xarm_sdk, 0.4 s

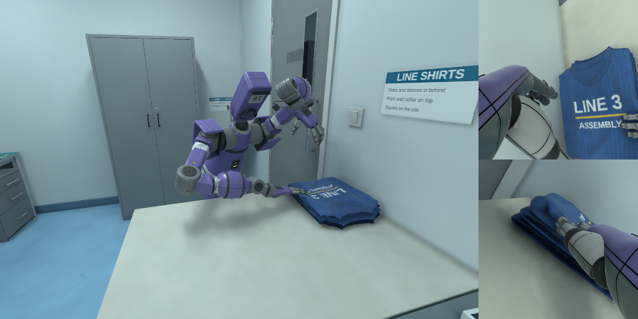R 433 45 793, 12 38 -92, 24 88 40, 30, tips 55 104 74, 26 144 96, 4 154 101, -17 145 97. L 483 77 1128, -34 37 -86, -92 -30 24, 96, tips 15 12 123, 21 -106 124, 4 -106 126, -12 -107 121. Base. Camera 1126 -680 1334, -80 52 -30, 55 83 -2
right.set_servo_cartesian([432.6, 44.9, 792.6, 156.3, 1.0, 164.2])
right.set_gripper_position(269)
right.move_thumb(55.4, 103.7, 74.1)
right.move_index(26.3, 144.1, 96.2)
right.move_middle(4.3, 154.0, 101.2)
right.move_ring(-17.5, 144.9, 97.3)
left.set_servo_cartesian([483.3, 77.3, 1128.2, 164.4, 26.2, -79.0])
left.set_gripper_position(850)
left.move_thumb(15.0, 12.2, 123.0)
left.move_index(21.1, -106.0, 124.1)
left.move_middle(3.9, -106.2, 125.6)
left.move_ring(-12.5, -106.7, 121.3)
base.move(0.0, 0.0, 0.0)

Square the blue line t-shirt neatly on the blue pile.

right.set_servo_cartesian([431.5, 42.4, 778.8, 159.0, -0.1, 163.7])
right.set_gripper_position(120)
right.move_thumb(56.3, 103.2, 74.1)
right.move_index(27.3, 128.8, 109.4)
right.move_middle(5.3, 136.7, 116.5)
right.move_ring(-17.6, 132.6, 108.9)
left.set_servo_cartesian([484.5, 76.7, 1127.7, 164.4, 26.2, -79.0])
left.move_thumb(15.1, 11.8, 123.4)
left.move_index(21.0, -105.3, 124.3)
left.move_middle(3.9, -106.4, 125.6)
left.move_ring(-12.4, -106.4, 122.1)
